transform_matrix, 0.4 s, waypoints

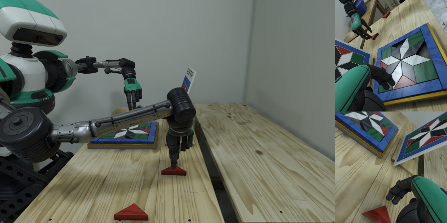R 633 -211 843, 0 0 -100, 5 100 0, 42, tips 15 18 124, 23 75 125, 6 75 125, -10 40 66, -21 39 60. L 432 211 897, 3 0 -100, -34 94 -1, 55, tips 15 -12 124, 24 -82 125, 7 -83 126, -10 -40 66, -21 -39 59. Base. Camera 616 -786 1155, -1 96 -27, 100 1 0
right matrix: -0.999 0.045 -0.004 0.633 0.045 0.999 -0.003 -0.211 0.004 -0.004 -1.000 0.843; gripper: 0.042; thumb: 0.015 0.018 0.124; index: 0.023 0.075 0.125; middle: 0.006 0.075 0.125; ring: -0.010 0.040 0.066; little: -0.021 0.039 0.060
left matrix: -0.939 -0.343 0.025 0.432 -0.344 0.939 -0.004 0.211 -0.023 -0.012 -1.000 0.897; gripper: 0.055; thumb: 0.015 -0.012 0.124; index: 0.024 -0.082 0.125; middle: 0.007 -0.083 0.126; ring: -0.010 -0.040 0.066; little: -0.021 -0.039 0.059
base: 0.000 0.000 0.000

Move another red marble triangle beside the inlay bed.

right matrix: -0.999 0.045 -0.004 0.633 0.045 0.999 -0.004 -0.211 0.004 -0.004 -1.000 0.843; middle: 0.006 0.076 0.125; ring: -0.010 0.041 0.066; little: -0.022 0.039 0.060
left matrix: -0.737 -0.675 0.012 0.423 -0.676 0.737 -0.004 0.300 -0.006 -0.011 -1.000 0.925; gripper: 0.060; thumb: 0.015 -0.009 0.124; index: 0.024 -0.084 0.125; middle: 0.007 -0.085 0.126
